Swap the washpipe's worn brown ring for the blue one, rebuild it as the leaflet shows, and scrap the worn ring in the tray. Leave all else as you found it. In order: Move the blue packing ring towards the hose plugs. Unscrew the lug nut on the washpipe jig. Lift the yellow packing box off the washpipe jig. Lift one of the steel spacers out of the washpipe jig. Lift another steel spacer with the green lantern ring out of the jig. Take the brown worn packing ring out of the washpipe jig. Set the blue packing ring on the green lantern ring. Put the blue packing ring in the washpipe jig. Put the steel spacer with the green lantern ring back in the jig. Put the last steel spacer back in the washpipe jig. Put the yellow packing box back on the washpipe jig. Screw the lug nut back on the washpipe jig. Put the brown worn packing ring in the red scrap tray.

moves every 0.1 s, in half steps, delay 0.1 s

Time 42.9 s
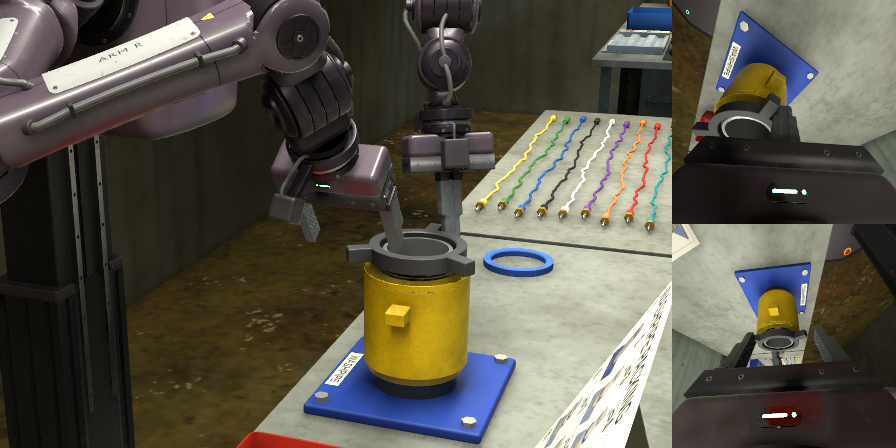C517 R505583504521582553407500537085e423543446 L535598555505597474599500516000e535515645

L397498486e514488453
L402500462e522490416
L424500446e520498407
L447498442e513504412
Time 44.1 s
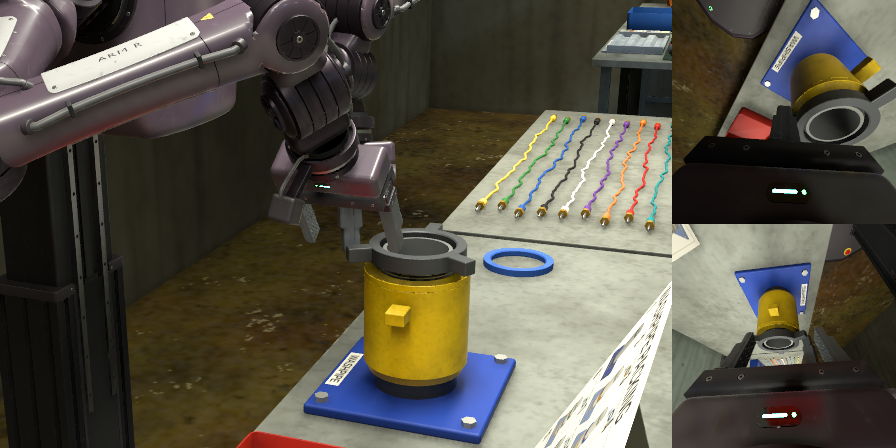C517 R505583504521582553407500537085e423543446 L505598540504597475599500516000e539513618

R510502515500498500465e521504502 L498490508
R522506527e537504504 L498478512
R528510533500498500500e541504504 L495458513
R530512534e543502505 L493444510498502499540
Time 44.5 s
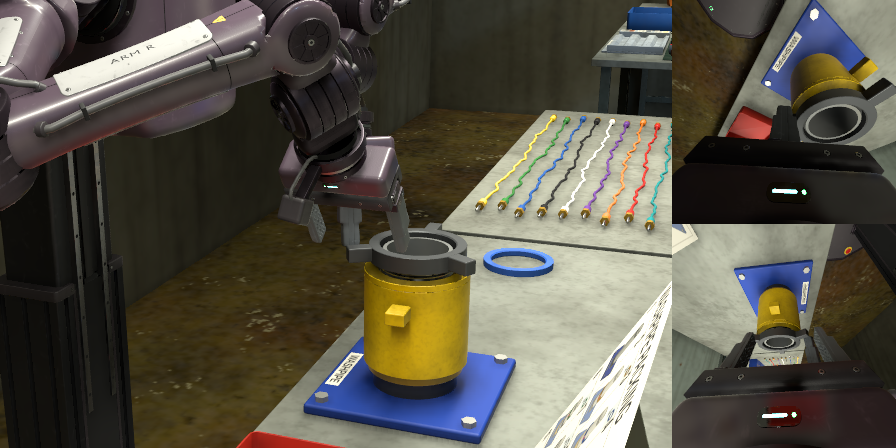C517 R508583506521582554407500536085e427543446 L505596541504597475599500516000e539512619

R526514532500498500500e541498504 L501448512496506500540
R523516530e537494504 L515460519493510501540
R520522526e528496503 L532478528487518502540
R516528525e522500505 L548494537483524502540
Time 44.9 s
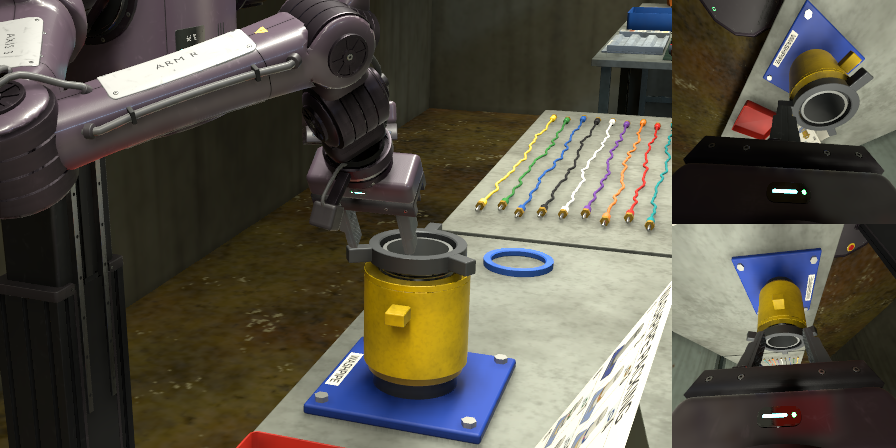C517 R514587513520582554406500535050e435543447 L506585543503596472599500512000e538507626

R512534520e519496503 L558504540480528503540
R508536515e512496502 L562506542478530502528
R503540511e509506505 L562506542478532499500
R502544510e508514506 L560506541479530500500
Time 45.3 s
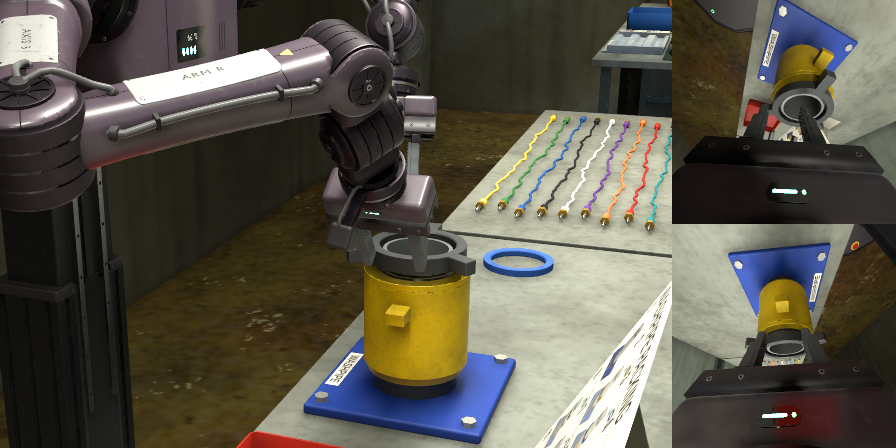C517 R518594517520582554406500535050e438542447 L518585551494591459600503491050e532513652

R500546509 L552514534481528501500
R499546506 L544524528484524501500
R499550506 L530540516488518501500
R500552504 L516556504493510501500
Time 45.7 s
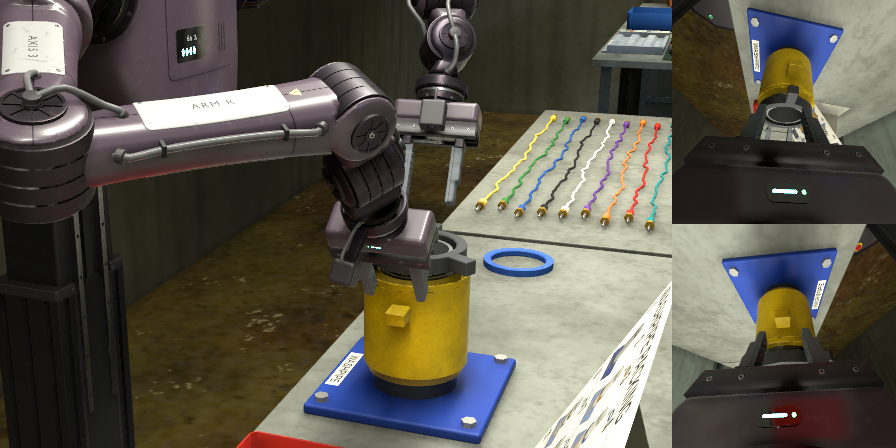C517 R518605519520582554406500535050e438546448 L530589559483584448596501470050e524517666

R500544504e504526514 L504570493496504500500
R499534502 L495576488
R496518503 L494570490
R497506501 L494560494501500498500
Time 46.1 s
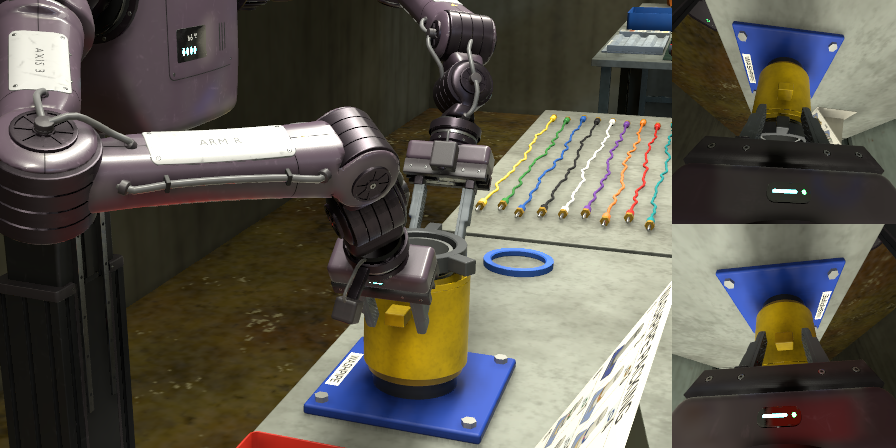C517 R519615520520582554406500535050e438550451 L532603558480582446594501466050e526523664

L496548495e509516482
L496538498e508512484
L498520499e506506489
R497498501500498500500
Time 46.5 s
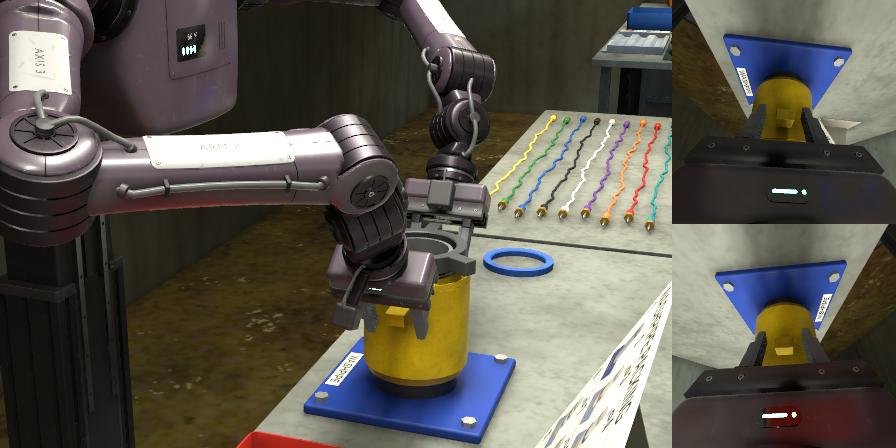C517 R519616520520582554406500535050e438551451 L532615557480582446594500465050e527527661

hold
R497498501500500500460 L497498501500500500460
R498498499500500500460 L497498501500500500460
R498498499500500500460 L497498501500500500460
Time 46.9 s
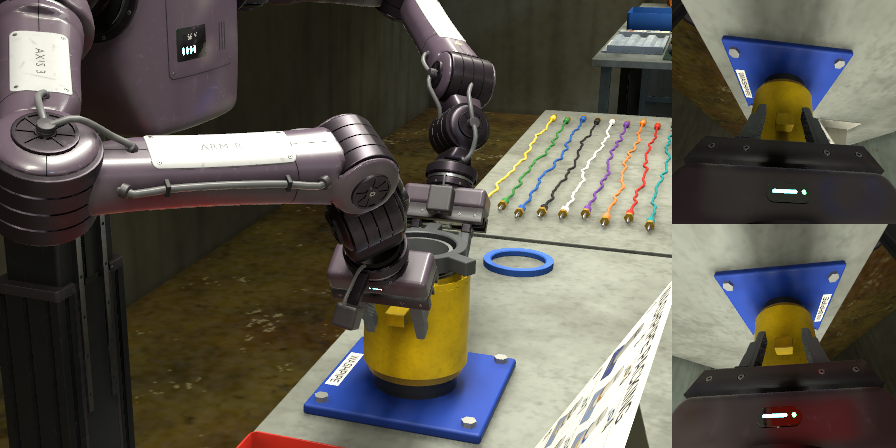C517 R518615520519582554406500534050e438551451 L532616557480582446594500465050e528527660

hold
R499498502500500500460 L499498502500500500460
R499500502498500499467 L499498502500500500467
hold
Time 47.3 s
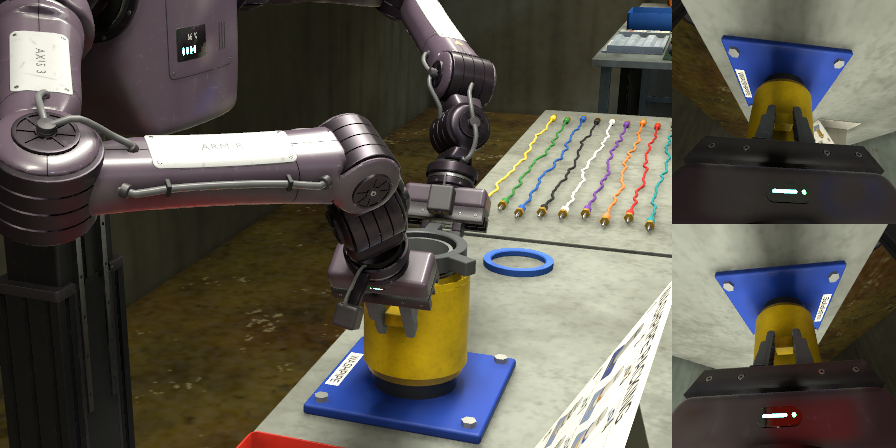C517 R519615520519582554406500534024e438551451 L532616557480582446594500466024e528527660

R497500501500500500500
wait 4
R497488501 L497488501
R497476501 L497476501
R499466502 L499466502
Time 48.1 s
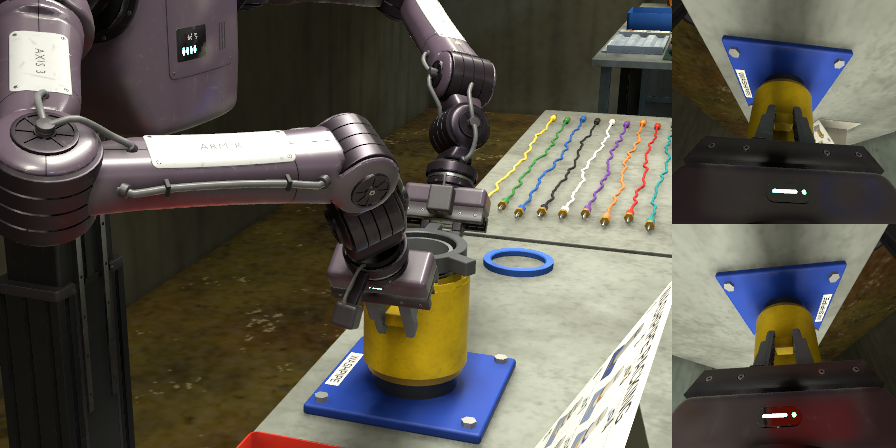C517 R518615520520582554406500535024e438550451 L532616557480582446594501466024e527527661

R497466501 L497466501
R496472500 L497472501
hold
L499484502
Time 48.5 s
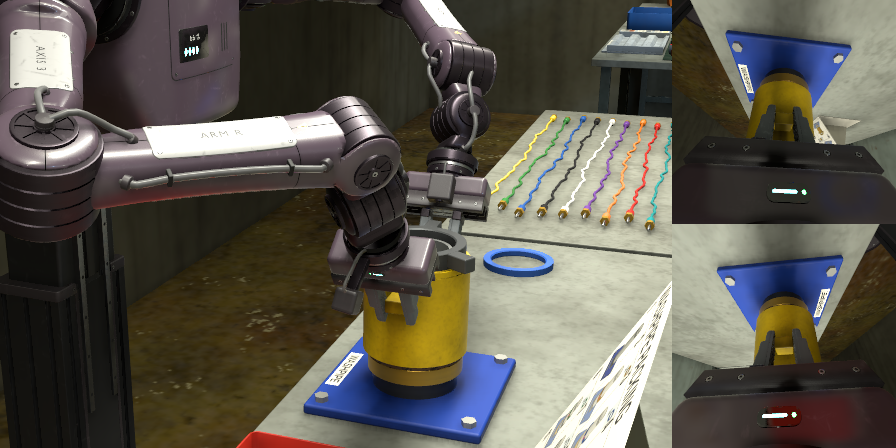C517 R518611520519582554406499535024e438549450 L532611557480582447594501466024e527526662

hold
R496486500 L497486501
R496470500 L497470501
R496450500 L497448501
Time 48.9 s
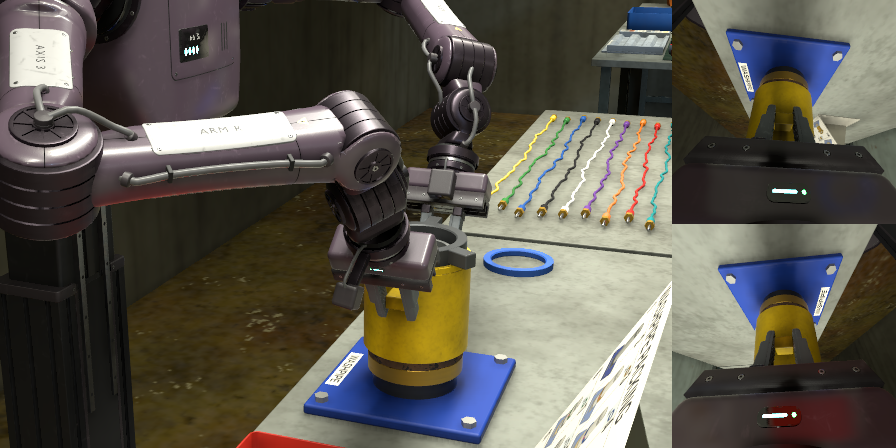C517 R519610520520582554406500535024e438549450 L532610557480582447594501465024e527525662

R496426500 L498426504
R496412500 L498412504
R496404498e520458488 L499404502e497466505
R496406498e517444484 L499406502e498466504
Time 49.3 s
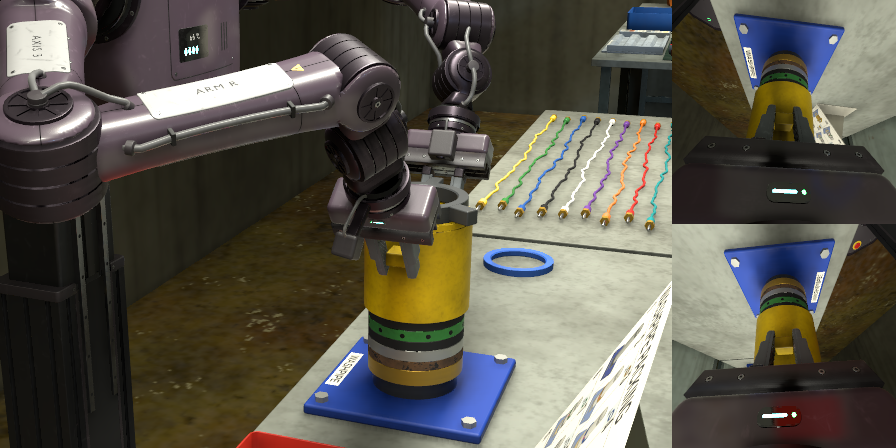C517 R519595520520582554406500535024e439545448 L532595557480582447594501466024e525521665

R496406498e516434486 L499406502e495468504
R497408501e515436490 L500408504e495470502
R501418507e519444494 L503416511e495476504
R507432517e527460501 L508432520e492482507
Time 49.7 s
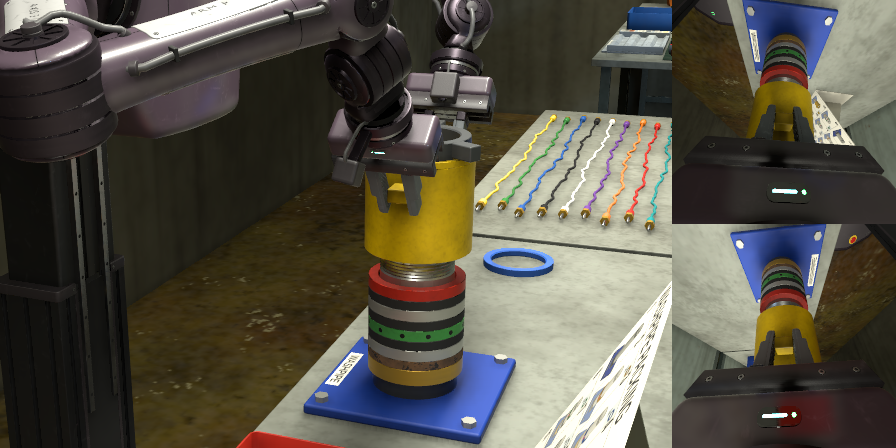C517 R519576520520582553406500535024e442532445 L532577557480582447594500465024e524514666

R517452532e542474511 L518452534e485490515
R527470548e554476517 L530470550e480494521
R540486566e569484528 L542484570e473498529
R547494579e581496539 L549494583e471502530
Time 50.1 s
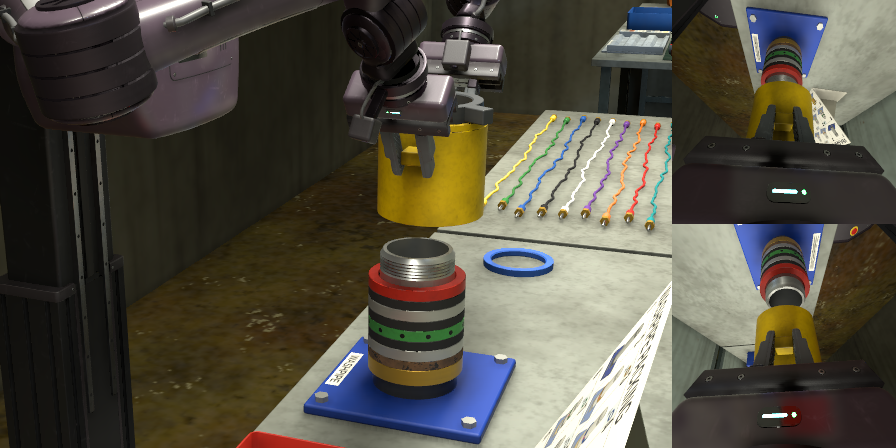C517 R524569528519582553406499535024e450525447 L538569565480582447594500465024e520512671

R548500584e584502547 L551500588e473504526
R546504583e580504554 L549504587e476506524
R546508581e574506557 L548510584e483504516
R545514578e568508561 L547516582e490504511
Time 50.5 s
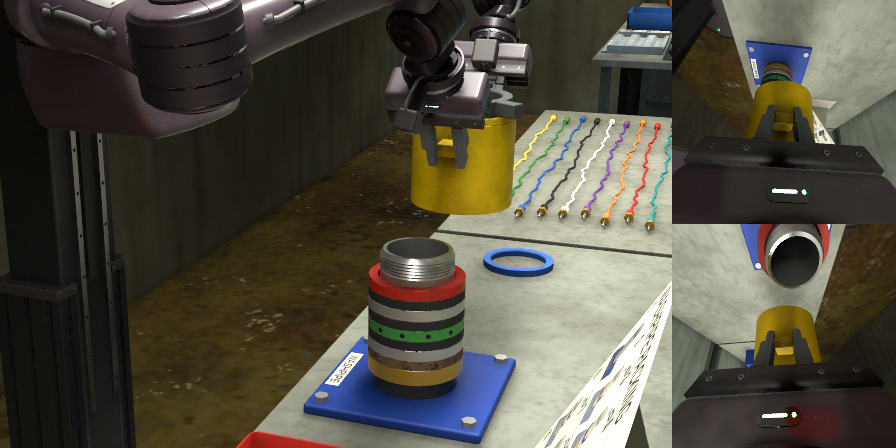C517 R536572547519583553406499535024e468525457 L550572584479582446594501465024e514513678

R544524575e561512564 L547524579e496504503
R542530574e556514566 L545532578e503504499
R540536573e549514569 L544538575e506504494
R540538573e547516574 L544540575
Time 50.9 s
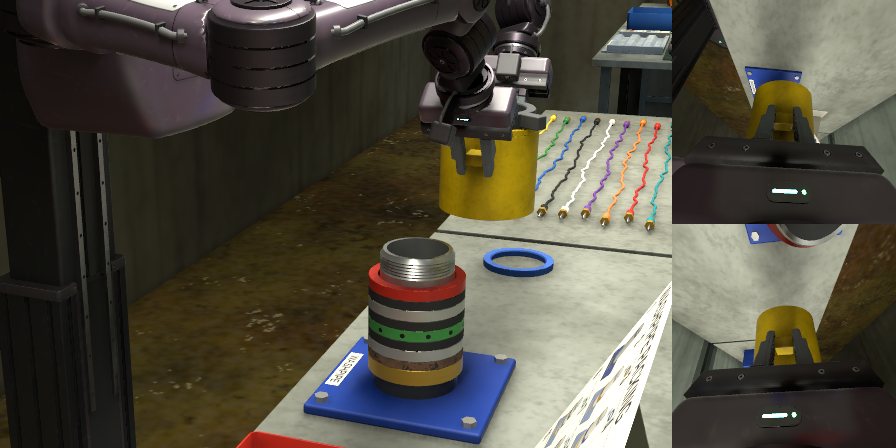C517 R547580565519583553406499535024e482527471 L561580601479582446594500465024e511514680

R540540573e542516579 L544540575
R540540571e537514580 L542542574
R534544563502500496500e530514577 L538546565501500498500
R527550552e523520573 L529554556
